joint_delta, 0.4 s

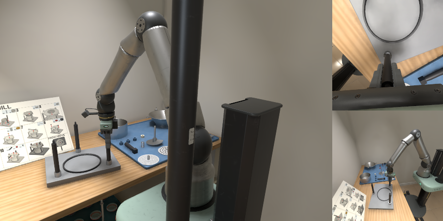R joints 7 28 14 114 -11 38 -46, 500 35 125, 0 0 -100, 87 -50 0, 17. Torso joints 589. Base. Camera -353 437 567, 72 -63 -29, -65 -76 2

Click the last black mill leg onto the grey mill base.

R500501500500500499500513 B500500500
